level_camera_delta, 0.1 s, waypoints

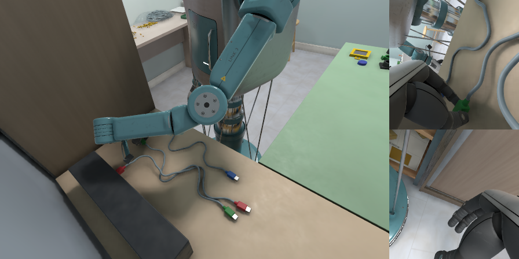R -55 769 1005, 26 96 13, -86 29 -43, 43, tips 15 18 124, 21 76 125, 4 76 125. L -255 530 493, -32 90 29, -67 0 -74, 3, tips 15 -34 124, 16 -60 126, 6 -44 73. Base. Camera 1339, -7 70 71, 99 10 0

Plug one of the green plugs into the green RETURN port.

R500500500499500501499t500500500i500500500m500500500 L512450475499454499497t502482493i503518492m500500493 B500500500
